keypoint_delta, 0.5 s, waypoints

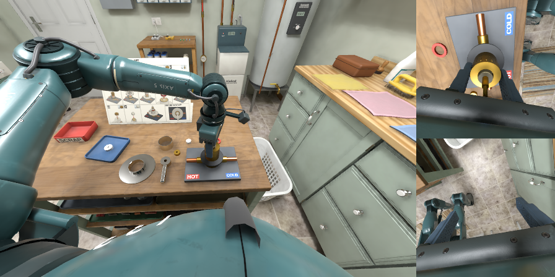R 480 212 123, 0 100 0, 99 0 -17, 110. L 14 366 313, 0 100 0, -30 0 -95, 51. Base. Head 10 46. Camera 468, 0 72 70, 100 0 0

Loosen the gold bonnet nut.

R500500500 L501500501564500523433500473 B500500500
